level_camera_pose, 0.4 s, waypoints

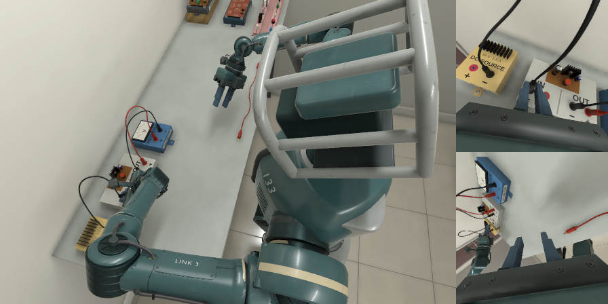R -67 756 650, -41 76 -50, 66 63 42, 36. L -384 820 322, -70 71 5, 9 1 100, 12. Base. Camera 909, -5 86 51, 100 5 0
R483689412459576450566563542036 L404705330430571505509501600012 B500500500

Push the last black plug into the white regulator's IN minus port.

L404705331430571506509501600000
